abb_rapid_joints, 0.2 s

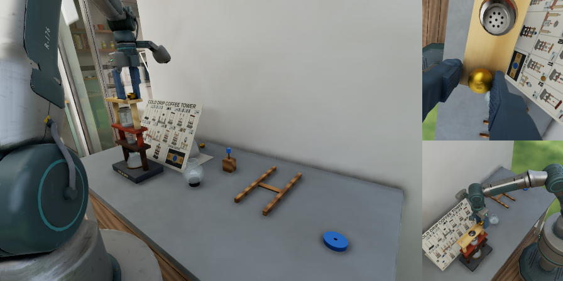R joints -35 26 78 0 76 137, 512 340 332, 0 0 -100, 98 -22 -1, 41. Torso joints 84. Base. Camera -23 -320 423, 79 51 -34, 52 -85 -7
MoveAbsJ [-35.1,26.1,78.3,0.3,75.5,137.5], vmax, fine, tool0;
g_MoveTo 41.5;
Set_torso [83.5];
Set_base [0.0,0.0,0.0];

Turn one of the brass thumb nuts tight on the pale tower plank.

MoveAbsJ [-35.1,26.0,77.7,0.3,76.2,137.4], vmax, fine, tool0;
Set_base [0.1,0.2,0.0];
